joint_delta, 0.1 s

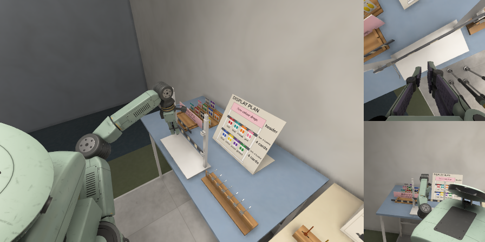R joints -107 112 76 77 71 99 32, 487 513 186, 13 6 -99, -13 -99 -8, 14. Torso joints 601. Base. Camera 449 -167 747, 9 80 -60, 98 -16 -7

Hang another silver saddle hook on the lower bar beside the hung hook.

R497495468581478524597500 B500500500
